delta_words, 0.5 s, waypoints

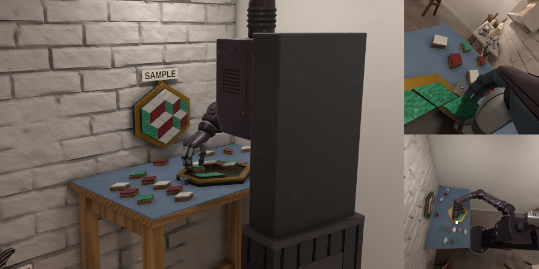R -27 443 1563, -11 99 -10, -73 -14 -67, 32, tips 13 15 105, 20 60 105, 5 60 105, -9 35 50, -18 34 46. Base. Camera 494, 0 21 98, 100 0 0

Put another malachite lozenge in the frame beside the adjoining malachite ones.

R down 19 near 3 tipaway 0 close 15t501507499i500496499m500497499r500500500l500500500 B500500500
